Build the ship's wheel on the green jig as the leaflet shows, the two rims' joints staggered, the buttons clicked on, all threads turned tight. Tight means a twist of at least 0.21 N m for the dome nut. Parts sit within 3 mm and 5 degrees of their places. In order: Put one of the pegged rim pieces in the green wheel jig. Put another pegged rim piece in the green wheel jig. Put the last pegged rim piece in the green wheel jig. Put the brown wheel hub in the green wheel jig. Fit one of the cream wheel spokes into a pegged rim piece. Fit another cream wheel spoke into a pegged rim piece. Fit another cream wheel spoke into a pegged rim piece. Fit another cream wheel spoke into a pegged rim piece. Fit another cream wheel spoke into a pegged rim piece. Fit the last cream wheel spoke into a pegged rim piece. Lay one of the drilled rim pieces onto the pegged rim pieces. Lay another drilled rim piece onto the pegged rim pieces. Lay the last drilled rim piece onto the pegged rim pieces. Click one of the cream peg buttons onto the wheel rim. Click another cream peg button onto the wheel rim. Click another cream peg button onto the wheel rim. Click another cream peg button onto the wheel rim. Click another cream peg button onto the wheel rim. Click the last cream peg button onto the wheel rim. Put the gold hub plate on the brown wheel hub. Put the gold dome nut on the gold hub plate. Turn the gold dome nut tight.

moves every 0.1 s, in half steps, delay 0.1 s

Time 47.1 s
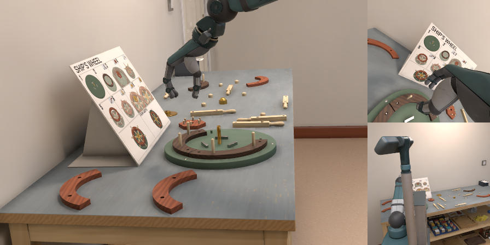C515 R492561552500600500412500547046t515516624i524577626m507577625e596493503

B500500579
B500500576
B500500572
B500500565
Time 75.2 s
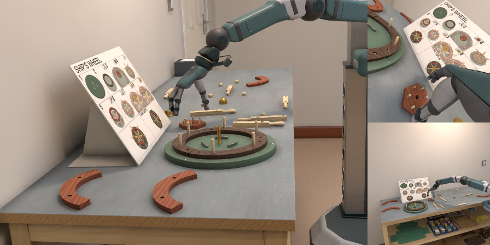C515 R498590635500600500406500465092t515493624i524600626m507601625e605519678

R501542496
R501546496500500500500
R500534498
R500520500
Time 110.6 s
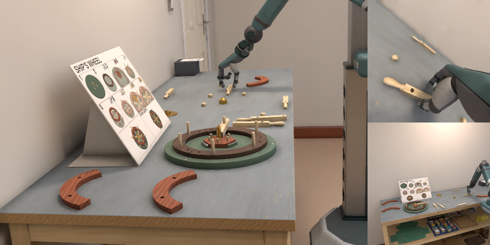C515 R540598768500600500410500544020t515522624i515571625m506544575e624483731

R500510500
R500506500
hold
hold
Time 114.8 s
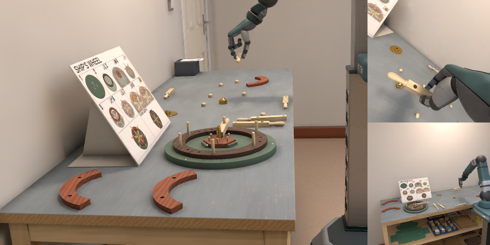C515 R547561717500600499407500536007t515531624i516560625m507545563e645461686

B570500499
B571500500
B570500500
B569500500
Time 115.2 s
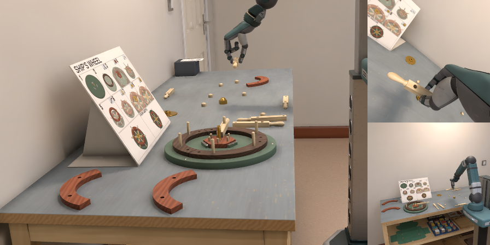C515 R541561688500600499407500536007t515531624i516560625m507545563e639461657

B566500500
B561500500
B555500500
B548500500
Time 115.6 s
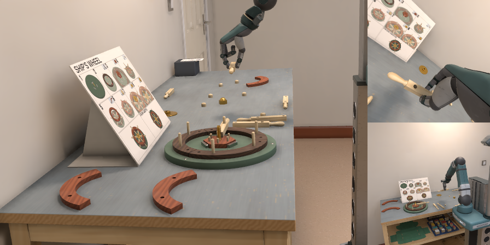C515 R535561661500600499407500536007t515531624i516560625m507545563e633461629

B540500500
B531500500
B522500500
B513500500
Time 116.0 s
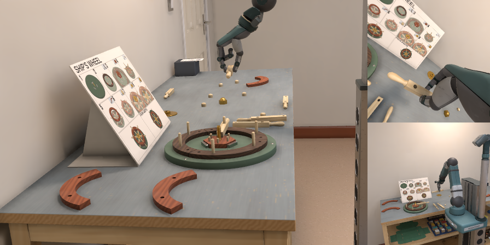C515 R531561643500600499407500536007t515531624i516560625m507545563e629461612

hold
hold
hold
hold
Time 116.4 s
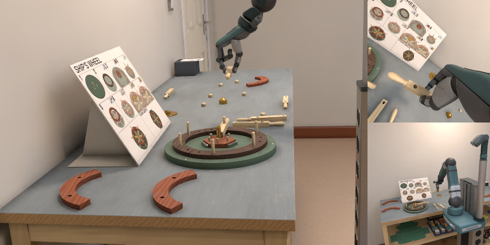C515 R530561640500600499407500536007t515531624i516560625m507545563e629461609

hold
hold
hold
B504500500
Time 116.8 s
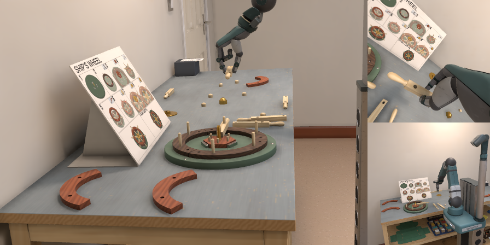C515 R530561640500600499407500536007t515531624i516560625m507545563e629461609

B512500500
B522500500
B532500500
B541500500
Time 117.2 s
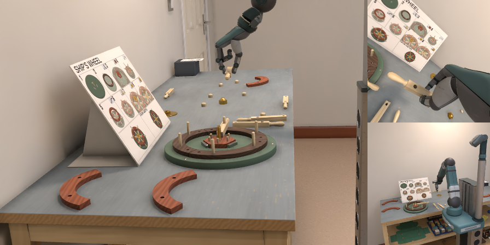C515 R529561634500600499407500536007t515531624i516560625m507545563e627461601

B549500500
B555500500
B561500500
B566500500
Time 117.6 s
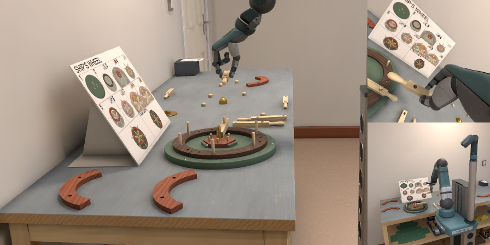C515 R525561617500600499407500536007t515531624i516560625m507545563e624461585

B569500501
B570500501
B571500500
B571500500
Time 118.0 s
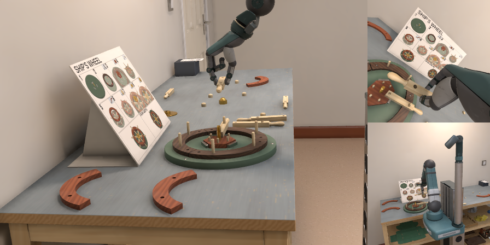C515 R519561588500600499407500535007t515531624i516560625m507545563e618461557

B569500500
B564500500
B559500500
B554500500
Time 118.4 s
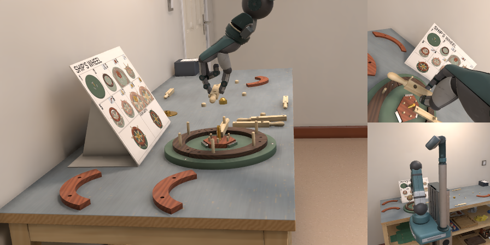C515 R513561560500600499407500536007t515531624i516560625m507545563e612461529

B547500501
B538500500
B529500500
B520500500
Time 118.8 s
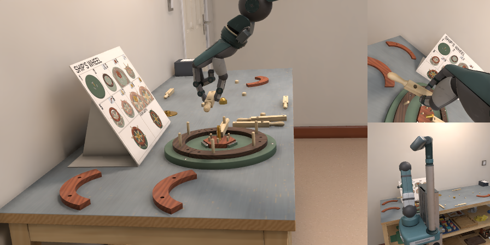C515 R509561540500600499406500535007t515531624i516560625m507545563e607461509

B511500500
hold
hold
hold
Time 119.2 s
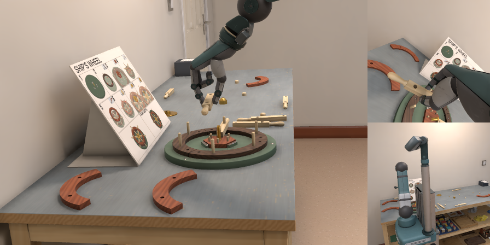C515 R508561534500600499407500535007t515531624i516560625m507545563e606461503

hold
hold
hold
R505526519500502500500
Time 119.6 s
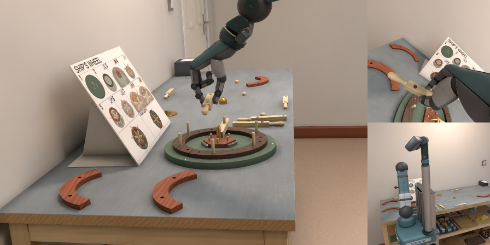C515 R508561535500600499407500535007t515531624i516560625m507545563e606461504

R507552537502506500500
R509568551502506500500
R509568551504506501500
R511556543504506501500
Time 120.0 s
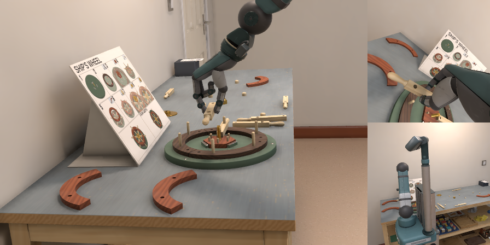C515 R509570541500600500408500538007t516531624i516560625m507545562e602463507

R508540533
R506526523
R503516514500502500500t499509498
R502508508
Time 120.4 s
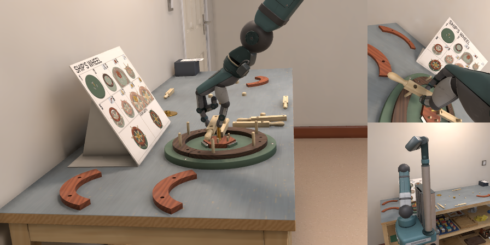C515 R511580548500600502409499541007t516531624i516560625m507545562e597467512

R501504506
hold
hold
hold
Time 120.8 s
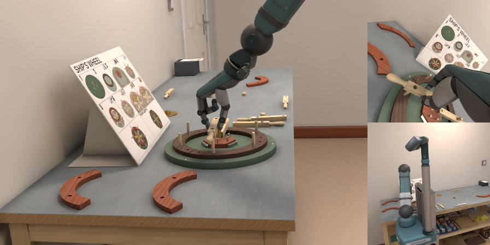C515 R511581549500600502409499542006t515532624i515561625m507545562e596467512

R500500500
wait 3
R500504502498504500500
R500510502496506501500
R500516502496506501500
R500516500
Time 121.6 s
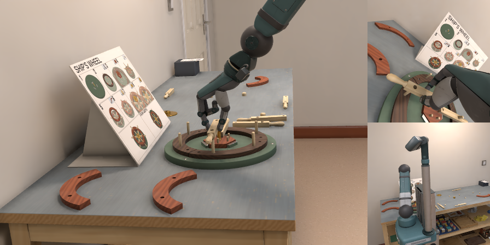C515 R511583550499600500410500544006t515532624i515561625m507545562e595468513

R502514500
R502510500
R500506500t501509497
R500504500
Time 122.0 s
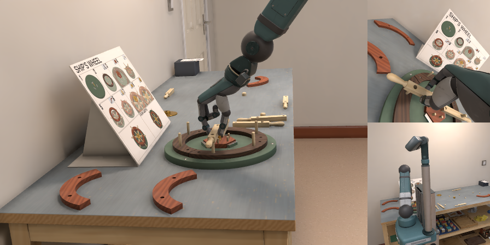C515 R511585550499600499411500545006t515532624i515561625m507545562e594469514

R500502500
hold
hold
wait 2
R500504500502498501500
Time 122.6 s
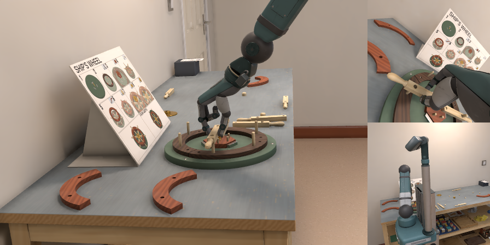C515 R511586550499600499411500545006t515532624i515561625m507545562e593469514

R500512500504496501500
R500522498
R500526498
R500526500
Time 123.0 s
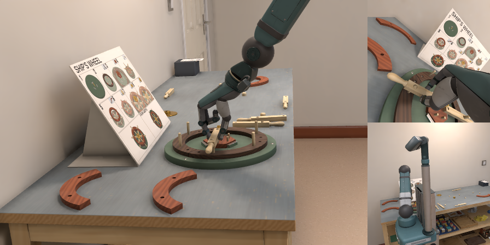C515 R511590550499600501410498543006t515532624i515561625m507545562e591471515

R500522500
R500514500
R500508500
R500504500
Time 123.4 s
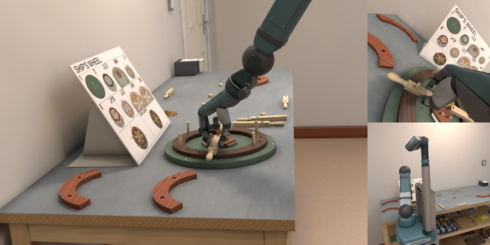C515 R511593550499600501410498543006t515532624i515561625m507545562e590472515

hold
hold
Rt501507499i501493498
Rt500502499i500498499
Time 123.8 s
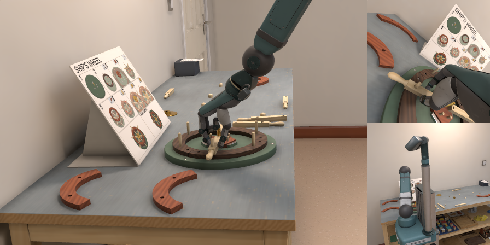C515 R511593550499600501410498543006t515532624i515561625m507545562e589473516

Rt500499500i500501500
Rt500497500i500503500
Rt500495500i500505500
Rt500492500i500509500m500499505
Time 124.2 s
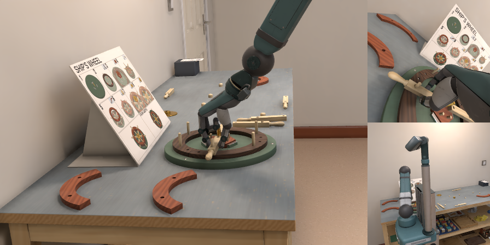C515 R511593550499600501410498543011t515529624i515564625m507545562e589473516

Rt500495500i500506500m500499504
Rm500498508
R500494500m500499507
R496468499498502500500m500500506
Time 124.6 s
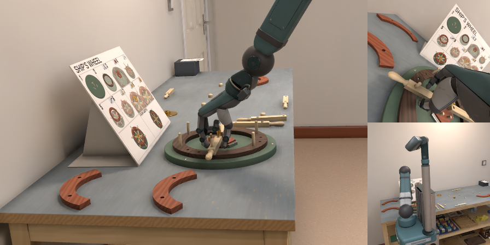C515 R511593550499600501410498543018t515524624i515570625m507543569e589473516

R487442499497506503500m500500502
R470436497492512508500m500501502
R451446496485520512500
R441454496481524513500
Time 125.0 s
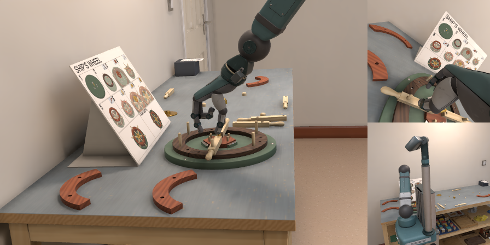C515 R506582549495600497413497549018t515524624i515570625m507543573e593469513

R441456494481524515500
R443456494482524517500
R443456494481524515500
R441456494481522515500
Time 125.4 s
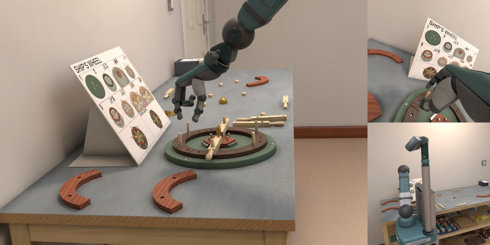C515 R493573548482597484423496564019t515524624i515570625m507544574e592470512

R441456494479522516500
R447460493479522516500
R451464494483520513500
R470478497490512509500
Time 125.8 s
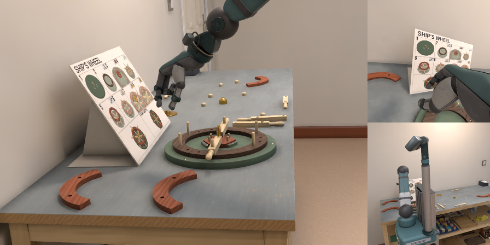C515 R481564546469592474435499576019t515524624i515570625m507544574e589472512

R489492499
hold
hold
R500500500
B507500500
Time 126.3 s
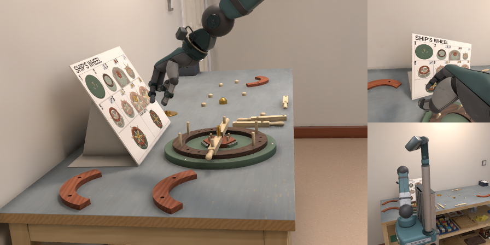C515 R478562546466590473438500578018t515524624i515570625m507544574e588472512

B519500499
B533500499
B544500499
B554500499
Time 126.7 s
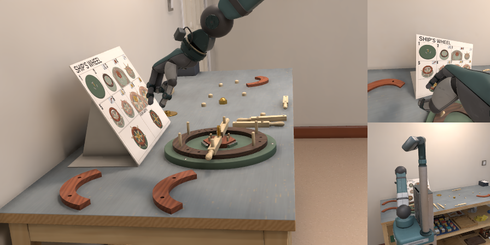C515 R477562539466590473438500578018t515524624i515570625m507544574e587472505

B561500498
B564500498
B564500498
B560500498
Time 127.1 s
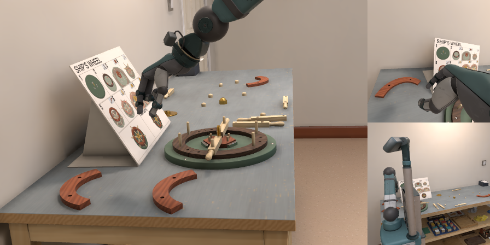C515 R472562515465590473438500579019t515524624i515570625m507544574e582472481

B554500498
B545500498
B534500499
B520500499
